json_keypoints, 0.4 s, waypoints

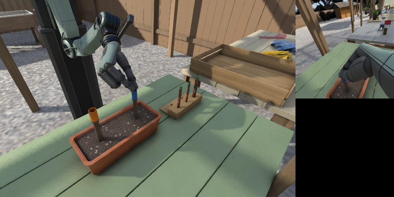R 632 136 216, 59 38 -71, 54 -84 0, 0, tips 23 49 149, 22 62 150, 8 53 80, -14 50 72. Camera 1048 -18 495, -71 37 -60, 46 89 0
{"arm": {"points": [561.7, 90.7, 301.2, 627.1, 144.6, 215.8, 637.9, 127.8, 215.7], "thumb": [23.1, 48.6, 149.5], "index": [22.4, 61.7, 150.2], "middle": [8.4, 53.0, 79.9], "ring": [-13.9, 49.8, 71.8]}}

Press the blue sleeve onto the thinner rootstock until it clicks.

{"arm": {"points": [565.4, 93.8, 294.7, 627.8, 146.5, 206.2, 638.6, 129.6, 206.0], "thumb": [20.9, 66.8, 143.1], "index": [24.7, 46.1, 143.9], "middle": [8.4, 54.0, 75.8], "ring": [-13.8, 51.0, 67.8]}}
